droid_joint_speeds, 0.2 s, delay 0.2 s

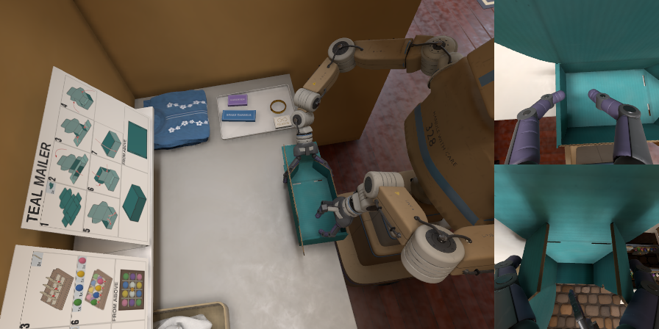R joints 70 38 -93 80 -36 23 -44, 435 -110 833, 2 77 -64, -100 4 0, 126, tips 0 -91 135, 0 87 137. L joints 106 5 -111 105 -70 -20 -84, 451 90 919, 48 -2 -88, -4 -100 0, 36, tips 0 26 146, 0 -26 146. Torso joints 490. Base. Camera 648 360 1942, 1 -46 -89, -99 14 -9

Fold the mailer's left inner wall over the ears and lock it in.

[0.03, 0.15, -0.01, 0.04, -0.04, 0.09, -0.07, 0.00, 0.000, 0.000, 0.000, 0.000, 0.000, 0.000, -0.47, -0.22, -0.28, -0.69, 0.48, -0.02, -0.70, 0.71, 0.000, 0.000, 0.000, 0.000, 0.000, 0.000, 0.000, 0.000, 0.000, 0.00]
